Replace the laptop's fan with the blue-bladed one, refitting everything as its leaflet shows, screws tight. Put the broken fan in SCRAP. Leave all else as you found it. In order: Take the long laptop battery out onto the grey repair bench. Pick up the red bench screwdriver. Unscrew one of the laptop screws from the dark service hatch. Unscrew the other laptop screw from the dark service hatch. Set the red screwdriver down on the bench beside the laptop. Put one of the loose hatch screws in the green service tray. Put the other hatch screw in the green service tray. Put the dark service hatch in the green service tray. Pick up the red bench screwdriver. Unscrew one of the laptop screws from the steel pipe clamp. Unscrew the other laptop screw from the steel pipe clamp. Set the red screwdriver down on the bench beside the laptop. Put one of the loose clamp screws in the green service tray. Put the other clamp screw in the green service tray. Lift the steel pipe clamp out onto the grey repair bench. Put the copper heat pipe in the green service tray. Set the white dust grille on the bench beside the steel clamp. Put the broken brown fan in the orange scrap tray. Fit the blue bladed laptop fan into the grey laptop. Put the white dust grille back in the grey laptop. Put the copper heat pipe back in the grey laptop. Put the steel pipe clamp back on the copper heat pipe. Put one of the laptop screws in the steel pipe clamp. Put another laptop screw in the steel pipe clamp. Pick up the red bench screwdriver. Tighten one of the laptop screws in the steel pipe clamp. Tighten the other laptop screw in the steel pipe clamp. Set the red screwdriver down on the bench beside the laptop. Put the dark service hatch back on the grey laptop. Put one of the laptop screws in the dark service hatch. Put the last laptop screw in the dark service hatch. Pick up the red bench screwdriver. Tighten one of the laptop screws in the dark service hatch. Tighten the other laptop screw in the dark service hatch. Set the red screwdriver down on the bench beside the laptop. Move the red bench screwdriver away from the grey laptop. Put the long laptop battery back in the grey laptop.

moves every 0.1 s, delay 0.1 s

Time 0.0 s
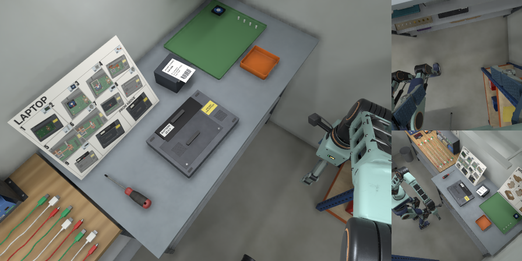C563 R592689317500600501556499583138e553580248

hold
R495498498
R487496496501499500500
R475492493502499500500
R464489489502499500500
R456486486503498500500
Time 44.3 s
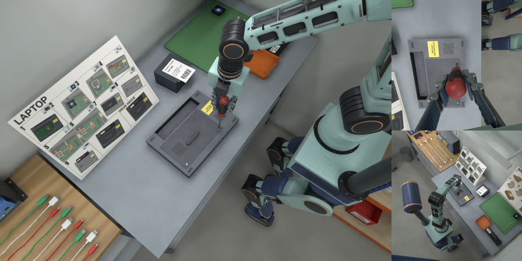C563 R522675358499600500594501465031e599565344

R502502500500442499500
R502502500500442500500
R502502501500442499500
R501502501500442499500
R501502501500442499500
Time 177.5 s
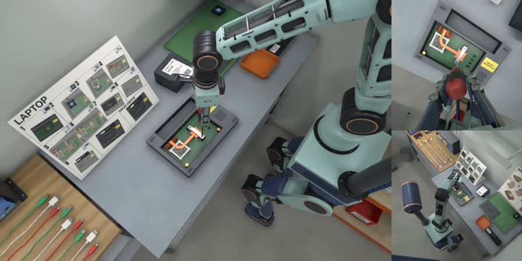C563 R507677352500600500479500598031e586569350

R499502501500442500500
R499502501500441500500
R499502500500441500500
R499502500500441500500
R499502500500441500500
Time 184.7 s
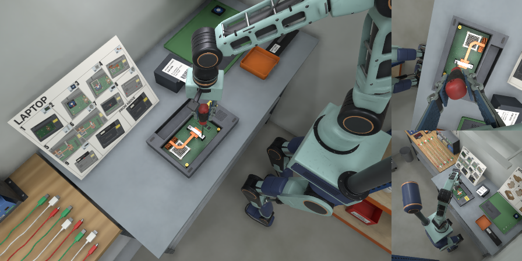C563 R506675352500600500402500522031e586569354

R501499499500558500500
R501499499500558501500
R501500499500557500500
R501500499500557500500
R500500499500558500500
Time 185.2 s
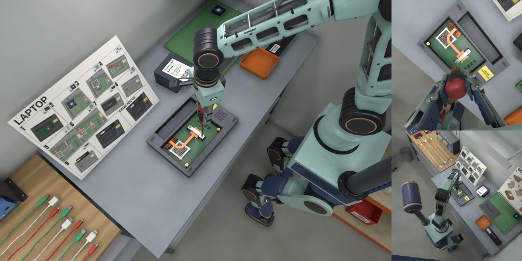C563 R507675352500600500472500596031e587569351

R500500498500557500500
R499500498501558500500
R499500499501558500500
R499500499500558500500
R499500499500558501500
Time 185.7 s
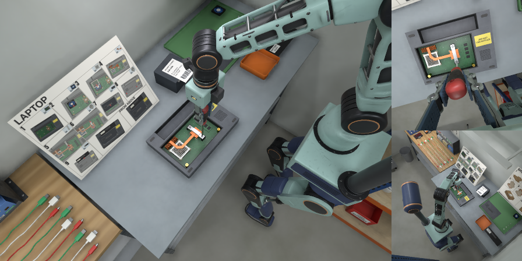C563 R507675351500600500572500570031e586568347

R499500500500558501500
R499499500500558500500
R499499500500558500500
R499500500501557500500
R499500501501557500500
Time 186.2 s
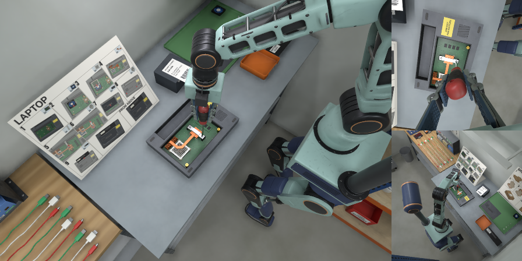C563 R506675351500600500595500469031e586568345

R499500501500553500500
R499504501500533500500
R500507500501508500500
R501505499500478500500
R501502499500455500500
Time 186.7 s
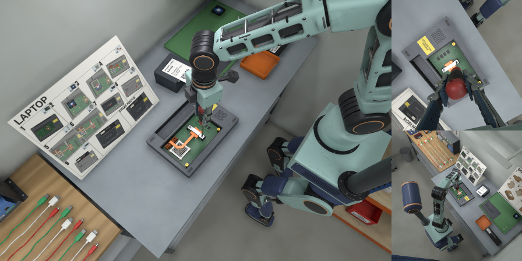C563 R506677351500600500552500415031e584569343

R501502500499444500500
R501502500499441500500
R501502500500442500500
R501502500500441500500
R501502500500441500500
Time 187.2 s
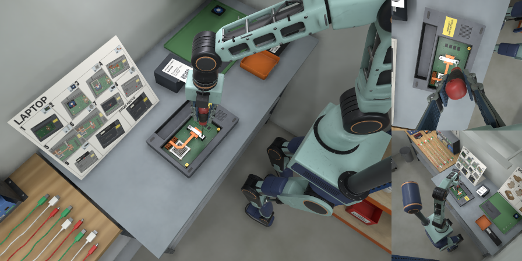C563 R506677351500600500600500494031e585569345

R501502501500442500500
R501502501500442500500
R501502501500441499500
R500502501500442500500
R500502501500441500500
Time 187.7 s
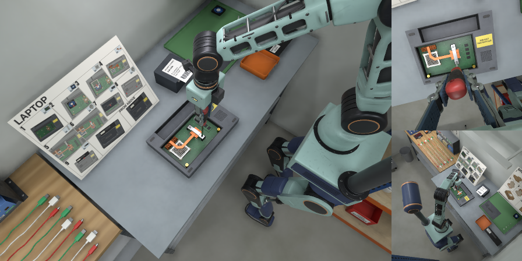C563 R507677351500600500552500585031e586569348

R500502502500441500500
R500502502500442500500
R500502501500442500500
R499502501500442500500
R499502501500442500500e498502512
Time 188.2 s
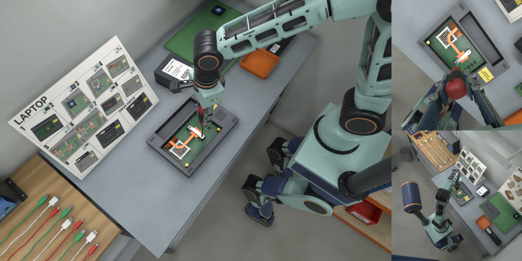C563 R507677352500600500449500586031e586569352

R499502501500441500500
R499502501500441500500
R499502500500442500500
R499502500500441500500
R499502500500444500500
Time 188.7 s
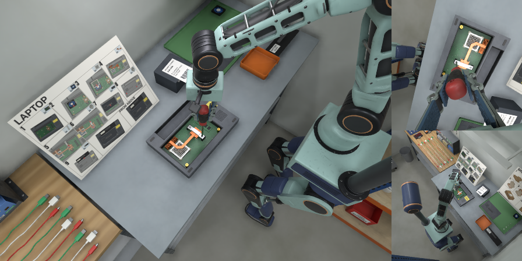C563 R506677352500600500400500496031e586570357

R499501500500465500500
hold
hold
hold
R500497500
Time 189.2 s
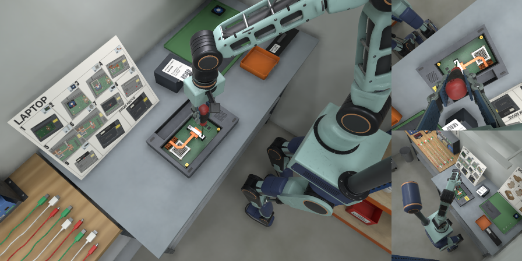C563 R506677352500600500416500446031e585570360

R500493501500503500500
R500492501500524500500
R500493501500546500500
R499495502500556500500
R498496503500558500500
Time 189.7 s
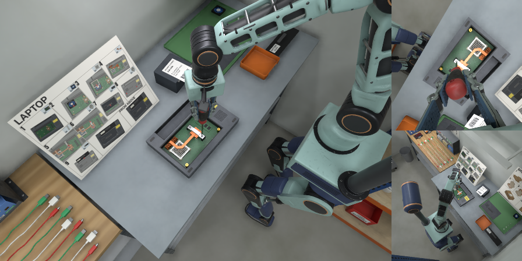C563 R506674353500600500401500489031e587570357

R497498503500558500500
R496499503501559500500
R495499504501558500500
R495499504500558500500
R495500504500558501500
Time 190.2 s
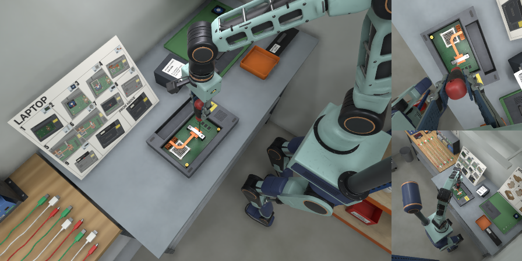C563 R504673354500600500445500584031e585569354

R494500505500558501500
R493499504500558500500
R492500505500558500500
R492500505501559500500
R493500505501558501500
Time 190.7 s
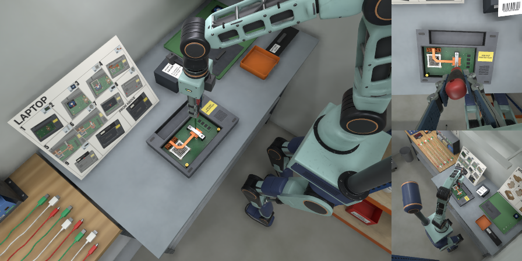C563 R500673357500600500549500587031e582570352

R493501505500558501500
R492501505500558501500
R493502504500558500500
R494502504501558500500
R495502504501559500500
